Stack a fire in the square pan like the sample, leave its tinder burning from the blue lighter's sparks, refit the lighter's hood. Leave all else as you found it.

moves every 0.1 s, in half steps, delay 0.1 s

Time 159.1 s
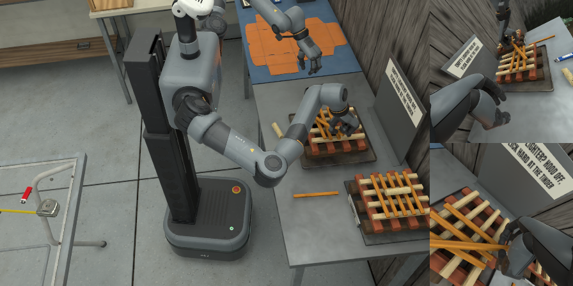C551 R591784495470595493595530498000t517534607i525556609m506545564r487542557e525740428 L573775570501600500432501573025t517474624i525433625m506432624r487460567e488698639

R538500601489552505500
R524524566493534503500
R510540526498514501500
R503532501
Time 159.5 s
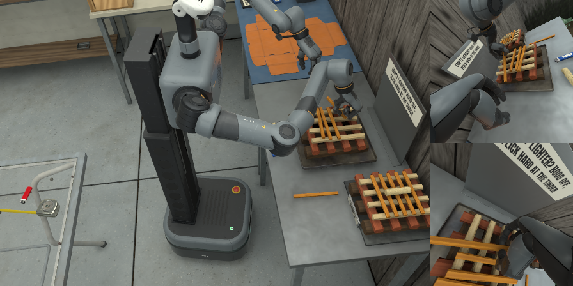C551 R597788511466594496590532472000t517534607i525556609m506545563r487542557e532740449 L573775571501600500432501573025t517474624i525433625m506432624r487460567e488698639

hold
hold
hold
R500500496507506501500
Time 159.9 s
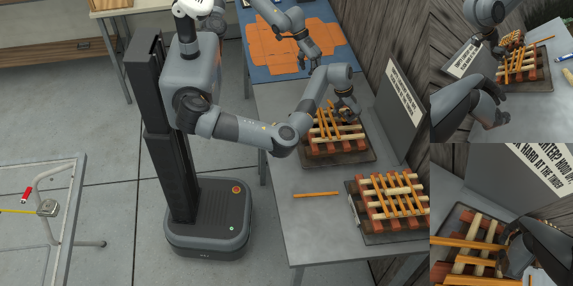C551 R597789510466594497591532472000t517534607i525556609m506545563r487542557e532741448 L572775570501600500432501573025t517474624i525433625m506432624r487460567e489698639

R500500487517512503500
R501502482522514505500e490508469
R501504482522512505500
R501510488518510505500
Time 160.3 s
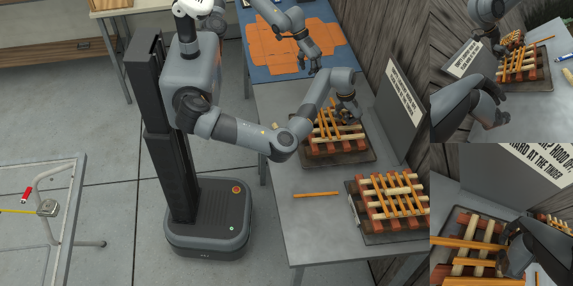C551 R597790508464592513587539469000t517534607i525556609m506545563r487542557e530743443 L572775570501600500432501573025t517474624i525433625m506432624r487460567e488698639

R501516493512506503500
R499518498
R500516500t502504499r500501500
R500510500t501501499i500498499r500501500
